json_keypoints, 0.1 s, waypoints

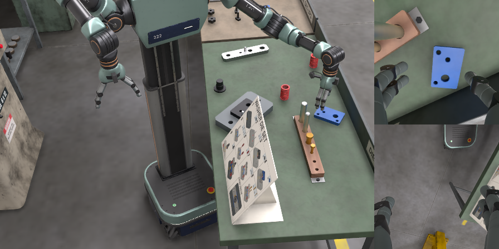R 396 -328 1361, 0 0 -100, 0 100 0, 126, tips 0 -75 146, 12 74 147, -12 74 147. L 465 552 1036, 0 -1 -100, -56 83 -1, 87, tips 0 53 146, 12 -51 146, -12 -51 146. Base. Camera 1594 -511 2358, -67 24 -70, 40 91 -7
{"right": {"points": [395.9, -328.5, 1481.5, 396.1, -401.5, 1361.4, 396.0, -255.4, 1361.5], "thumb": [0.0, -74.9, 145.6], "index": [11.5, 73.7, 146.7], "middle": [-11.5, 73.7, 146.7]}, "left": {"points": [465.0, 553.7, 1155.7, 435.6, 596.6, 1035.1, 495.4, 508.1, 1036.3], "thumb": [0.0, 52.5, 145.5], "index": [11.5, -51.4, 146.5], "middle": [-11.5, -51.3, 146.5]}, "base": [0.0, 0.0, 0.000]}

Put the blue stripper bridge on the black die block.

{"right": {"points": [397.6, -331.0, 1480.4, 397.7, -403.6, 1360.2, 397.6, -257.5, 1360.6], "index": [11.5, 73.6, 146.8], "middle": [-11.5, 73.6, 146.8]}, "left": {"points": [465.2, 552.9, 1156.0, 435.4, 596.5, 1035.3, 496.2, 506.6, 1036.7], "thumb": [0.0, 52.8, 145.8], "index": [11.5, -51.7, 146.5], "middle": [-11.5, -51.6, 146.5]}, "base": [-9.9, 24.8, -0.050]}
